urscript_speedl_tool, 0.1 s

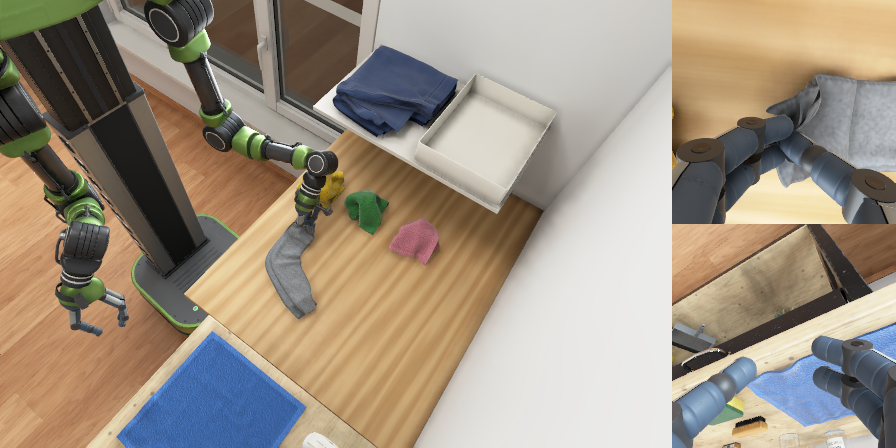R -485 1010 318, 24 91 -34, 86 -4 51, 37, tips 0 -27 146, 12 27 146, -12 27 146. L -31 1179 723, 0 100 0, -58 0 -82, 0, tips 0 6 146, 12 -3 146, -12 -5 148. Base. Camera 1241, 4 85 52, 100 -5 0

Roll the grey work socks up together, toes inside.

speedl(in_tool([0.000, 0.000, 0.000, 0.00, 0.00, 0.00]), a=5) # right
rq_move(180) # right
set_thumb([0.000, 0.000, 0.000]) # right
set_index([0.000, 0.000, 0.000]) # right
set_middle([0.000, 0.000, 0.000]) # right
speedl(in_tool([-0.001, 0.003, 0.016, 0.59, 0.01, 0.00]), a=5) # left
rq_move(255) # left
set_thumb([0.000, 0.000, 0.000]) # left
set_index([0.000, 0.000, 0.000]) # left
set_middle([0.000, 0.000, 0.000]) # left
set_base([0.000, 0.000, 0.00])
